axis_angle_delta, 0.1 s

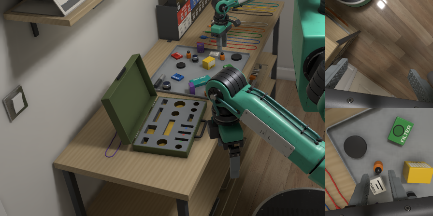R 418 -555 78, 0 0 -100, 44 90 0, 34. L 342 490 344, -1 0 -100, -30 96 0, 110. Base. Camera 295 1333 1118, 19 -79 -59, -98 -16 -10

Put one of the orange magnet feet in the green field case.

right position: -0.1 -0.2 -1.7; rotation: -0.20 -0.98 0.00 0.4
left position: 0.0 0.0 0.0
base: 0.0 0.0 0.0
